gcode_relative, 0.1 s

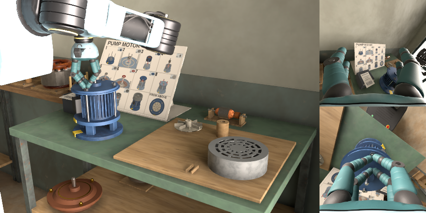R 352 3 188, -1 0 -100, -51 86 0, 0, tips 16 -6 130, 19 7 131, -19 5 130, -19 -5 130. L 412 367 403, 80 -60 -7, -55 -77 32, 112, tips 19 66 131, 19 -66 131, -19 -66 131, -19 66 131. Base. Camera -441 -784 472, 80 51 -32, 54 -84 -1

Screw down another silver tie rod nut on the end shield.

T1 G91 G1 X0.3 Y-0.3 Z3.1 A0.0 B0.0 C0.0 S6.7
T1 M100 (thumb) 0.4 -2.1 1.0
T1 M100 (index) 0.0 2.2 1.0
T1 M100 (middle) 0.0 2.4 1.0
T1 M100 (ring) 0.0 -1.4 1.0
